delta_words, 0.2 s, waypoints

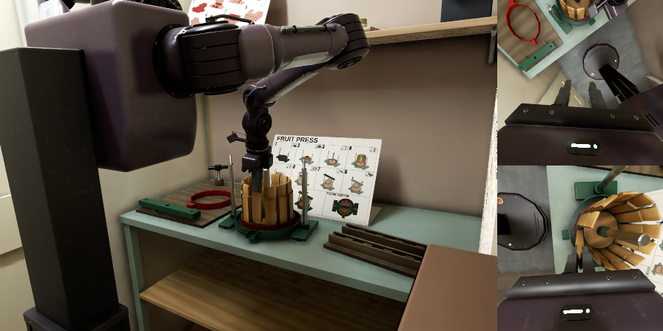R 9 315 1028, -4 97 24, 46 -20 87, 8. L -209 16 1012, 0 100 0, 30 0 -95, 34. Base. Camera 495, -1 23 97, 100 5 0

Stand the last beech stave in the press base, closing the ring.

R right 1 down 4 away 1 tipaway 1 close 8 L away 1 B500500500
